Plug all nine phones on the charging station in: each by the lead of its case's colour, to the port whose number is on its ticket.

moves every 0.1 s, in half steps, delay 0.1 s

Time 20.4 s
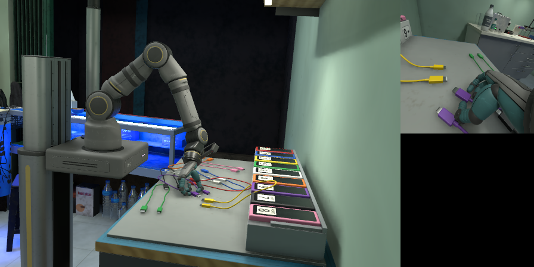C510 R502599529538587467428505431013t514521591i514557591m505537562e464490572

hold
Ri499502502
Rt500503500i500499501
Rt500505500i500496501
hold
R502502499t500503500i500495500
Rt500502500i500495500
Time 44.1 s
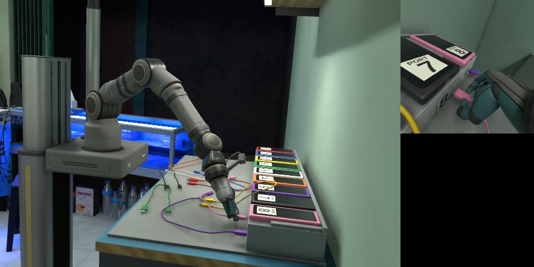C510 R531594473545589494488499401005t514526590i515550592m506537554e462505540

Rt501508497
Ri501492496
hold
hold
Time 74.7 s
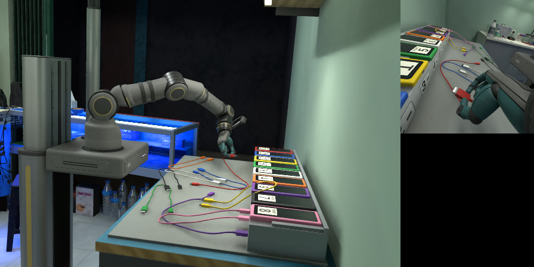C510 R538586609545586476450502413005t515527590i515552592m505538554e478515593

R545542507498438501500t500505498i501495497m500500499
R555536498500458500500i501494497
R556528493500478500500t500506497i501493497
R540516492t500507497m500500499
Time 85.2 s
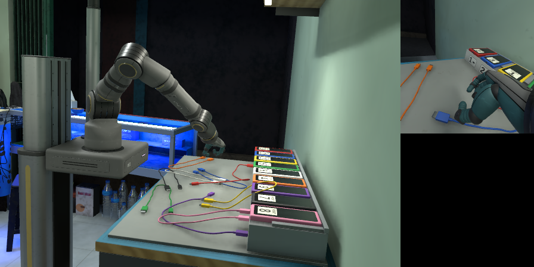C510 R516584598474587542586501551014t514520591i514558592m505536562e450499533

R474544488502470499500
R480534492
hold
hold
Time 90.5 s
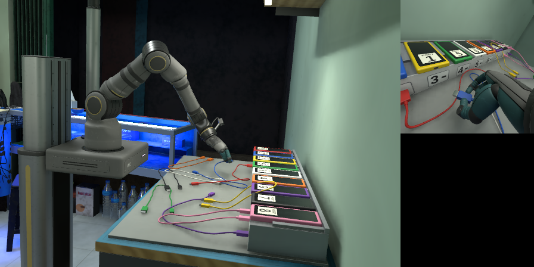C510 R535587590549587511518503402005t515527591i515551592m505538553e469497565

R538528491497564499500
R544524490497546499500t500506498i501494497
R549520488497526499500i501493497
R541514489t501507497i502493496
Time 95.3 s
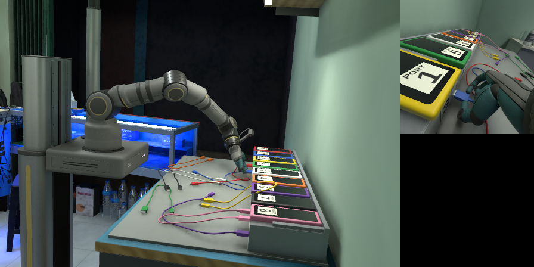C510 R550594586550586490477502403011t511523590i515554592m505538553e479513573

R489502501499490503500t502500500m500500505
Rm500500505
R499498498t502500500m500500505
Rm500500504
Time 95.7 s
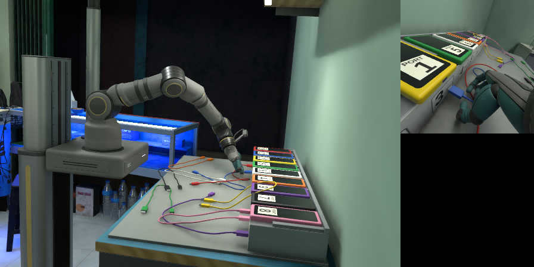C510 R548594586549587492483501401012t513522590i515556592m505537558e478512572

Rm500499504
hold
hold
hold
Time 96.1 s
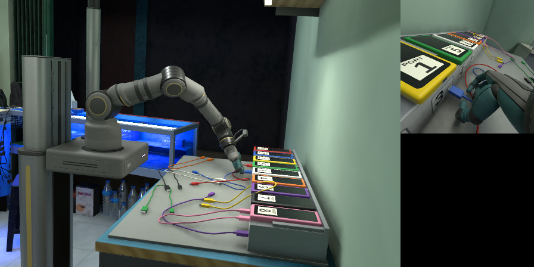C510 R548594586549587492483501401011t514522590i515556592m505536562e478512573

R500500500t501505500i500495500
R501502502
Ri500495500
Rt500502500i500495500
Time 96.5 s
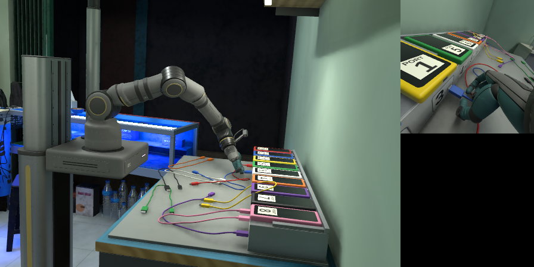C510 R548595587549587492483501401004t515527590i515551592m505536562e478512573

Ri501495500
Rt500502500i501495500
R502498499t500502500i501495500
R504498498t500503500i501495500
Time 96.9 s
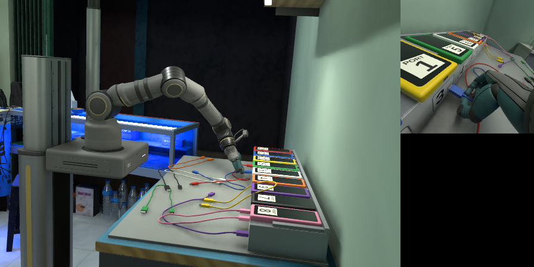C510 R548595587549587492483501401000t515529591i516545592m505536562e478512573

R505498497t500504500
R509498496t500503498i500497498
R513498496504506498500t501508496i501492495m500500498
R515498495505510497500t501512493i502489492m500500497
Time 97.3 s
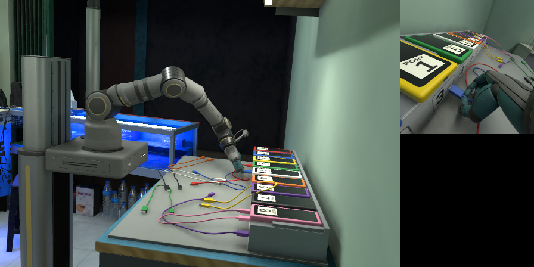C510 R548595586549587492482501402000t514530590i516544591m506536562e478512573

R517498494508512498500t502512494
R519498493508512498500i502489493m500500497
R519500493508512498500i502489494
R518498496508514498500m500500497
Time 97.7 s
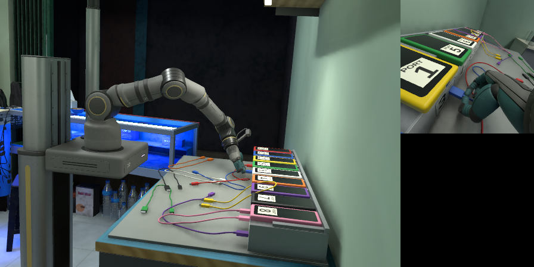C510 R549594586549587492475506403000t514531590i516544591m506536558e479514573

R522500496508514498500
R524500495506512499500
R524500495504508498500m500500497
hold
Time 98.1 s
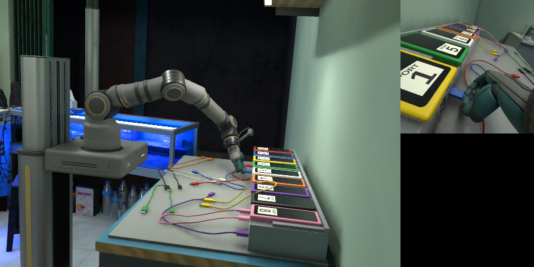C510 R549594586549587492468509406000t514532589i516544591m506536556e479515573

hold
hold
Rm500501499
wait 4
R522500496502500499500
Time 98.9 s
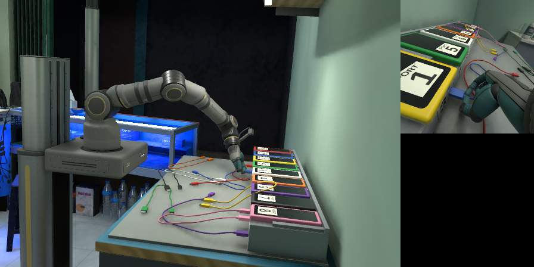C510 R549594586549587492467509406000t513533589i516545590m506537553e479515573

hold
R516500497t502507496i502491495m500500501
R505500497t501499499i500500499m500500504
R502500499t501491501i499510501m500499505
R499500498t501488502i498512501m500499508
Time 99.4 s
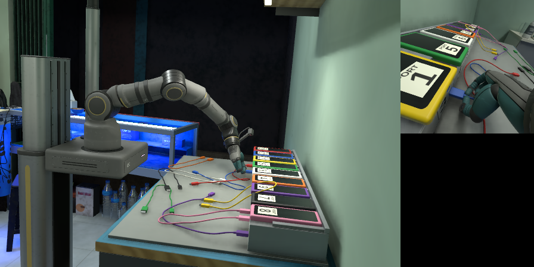C510 R549594586550586492467510406000t513531589i516547590m506537556e479515573

R489492501t501487503i498513501
R475478503t502489502i499506500
R461464506500490500500t501497500i500501500e481456478
R458456505498476501500t500501499e471444467
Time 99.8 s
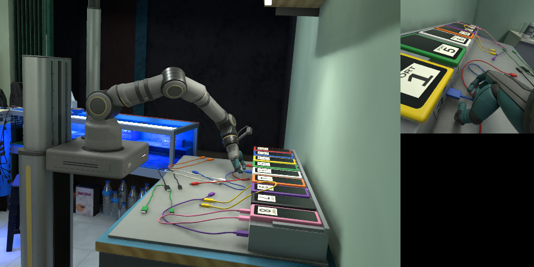C510 R546591587550586493469510406016t514518591i514559591m506536562e478510571

R461456501498456501500
R468460498498440501500
R473462495497428499500t500501500
R475464494496424500500
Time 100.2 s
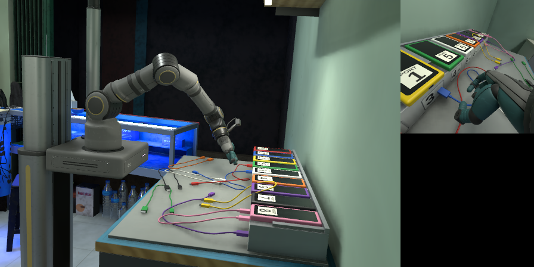C510 R540584587550586508501509400014t514521590i514558591m506536562e469498564

R473466495496424500500
R471470494497424499500
R466476494497422499500
R464482495497422499500e423452473
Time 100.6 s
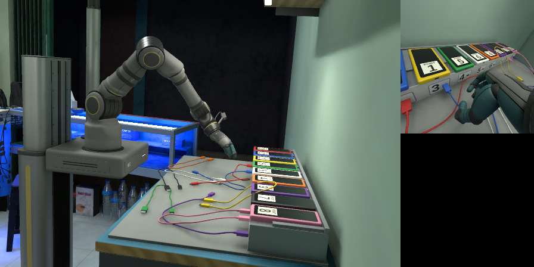C510 R535579587542586528546506411013t514521590i514558591m506536562e456486558

R460488495497422499500e427464473
R460492495499422498500e434474469
R458496496499422498500e444488460
R458500496499422498500e451504444
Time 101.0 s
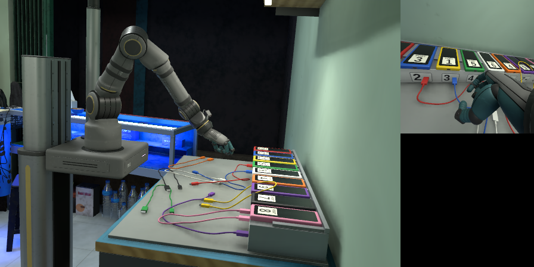C510 R527577587526587543582504443013t514521590i514558591m506536562e444481553

R460504495499422498500e461522428
R462506494499422498500
R464510495501422497500
R465516497501424497500
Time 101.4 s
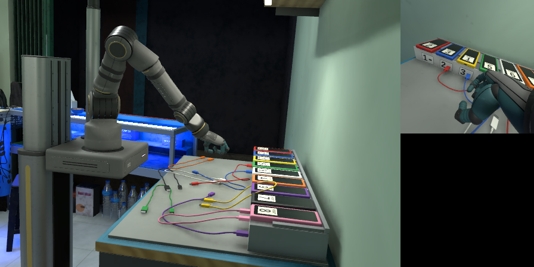C510 R519578587504587549599503487013t514521590i514558591m506536562e438486540

R468520498501424497500
R470524497501424497500
R472528498502426499500
R474534497502430499500e534550473
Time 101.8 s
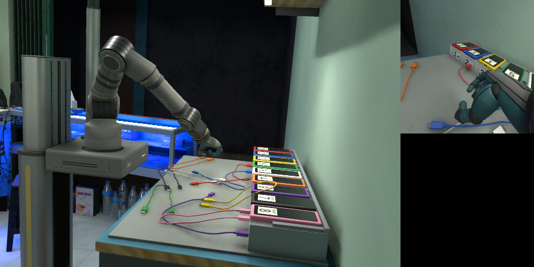C510 R513582586483587547594501533013t514521590i514558591m506536562e439495530

R473538499502444499500
R472544498502464499500
R476538500502482499500
hold
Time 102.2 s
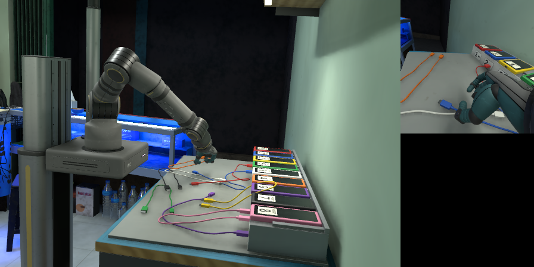C510 R508589586472587541582500557013t514521590i514558591m506536562e443502527

hold
hold
R498502501499500503500
R490518516494498507500t500501500i500499500
R480534532489496514500t500503499i500497499m500500499
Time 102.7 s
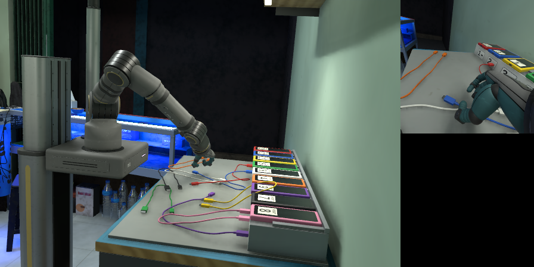C510 R507591586471586541582500557013t514521590i514558591m506536562e444503527

R479546534489496514500t500501500i500499500m499500500
R484546523t500503499i500497499m500500499
R491532509497498504500t500500501i500500501m500500501
Rt500501500i500498500m500501500
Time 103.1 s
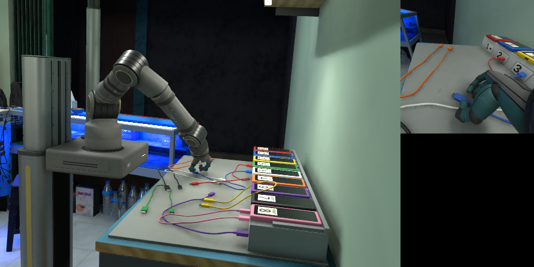C510 R503598591464586536580509559009t514524590i515555591m505536561e450504530

Rt500499501i500501501m500500501
hold
hold
hold
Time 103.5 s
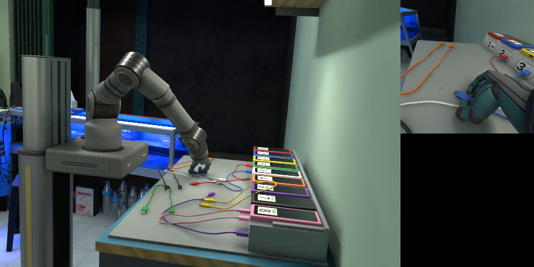C510 R503599591464586535580509559009t515524590i515555591m505536562e450504530

Ri499502502
hold
Rt500502501i500498502
Rt500504501i500496501
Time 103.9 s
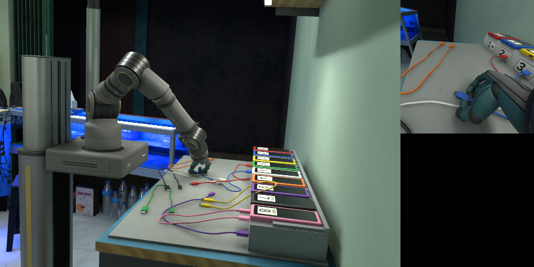C510 R503599591464586535580509559009t515524590i515555591m505536562e450504530

Rt500504500i500496500
Rt500501500i501495500
Rt500499499i501495500
Ri501495500
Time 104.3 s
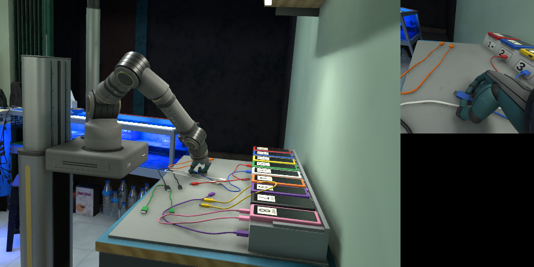C510 R503599591464586535580509559006t515525591i515551592m505536562e450504530

Rt500499500i500495500
Ri500495500
Rt500501500i500499499
Rt501505499i501496498m500500498
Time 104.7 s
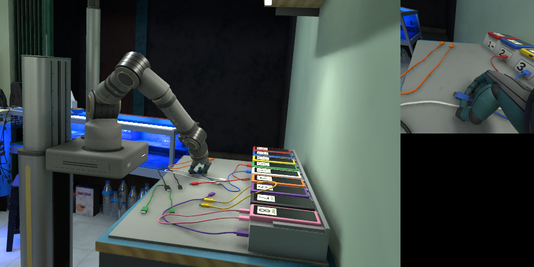C510 R503599591464586535580509559005t514524590i515546592m505536562e450504530

Rt501508497i501494496m500500497
Rt500508497i501493496
R501498502m500500497
R504480503t501508497i502492496m500500497
